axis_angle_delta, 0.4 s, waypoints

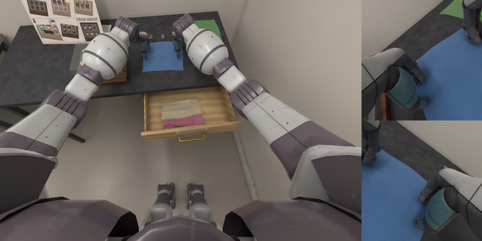R 857 19 864, -2 0 -100, 99 12 -2, 39, tips 21 28 153, 30 88 155, 6 88 155. L 847 216 863, -2 0 -100, -100 2 2, 39, tips 21 -28 153, 30 -88 155, 5 -88 155. Base. Head 0 66. Camera 92 0 1522, 41 0 -91, 0 -100 0

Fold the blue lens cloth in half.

right position: 0.1 0.0 -0.4; rotation: 0.10 -0.99 0.09 0.1; gripper: 4.0; thumb: 0.0 0.0 0.0; index: 0.0 -0.1 0.0; middle: 0.0 0.0 0.0
left position: 0.0 0.1 -0.4; rotation: -0.09 -0.84 0.54 0.1; gripper: 3.9; thumb: 0.0 0.0 0.0; index: 0.0 0.0 0.0; middle: 0.0 0.0 0.0
head: -0.2 0.0
